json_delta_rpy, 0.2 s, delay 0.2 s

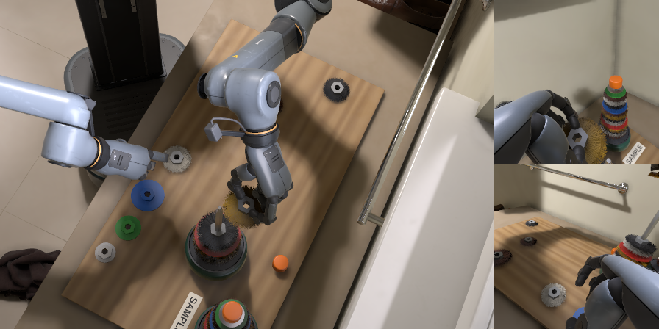R 477 -45 129, -36 17 -92, 55 83 -6, 29, tips 17 15 108, 27 78 109, 6 44 75, -13 40 66. L 703 112 320, 15 -38 -91, -88 -48 6, 13, tips 18 -25 108, 25 -63 110, 6 -44 66, -13 -42 58. Base. Camera 1055 -70 1463, -35 16 -92, 28 96 7

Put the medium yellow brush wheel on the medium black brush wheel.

{"left": {"position": {"x": -5.9, "y": -19.1, "z": -2.2}, "rotation": {"roll": 0.0, "pitch": 0.0, "yaw": 0.5}, "grip": 0.09}}
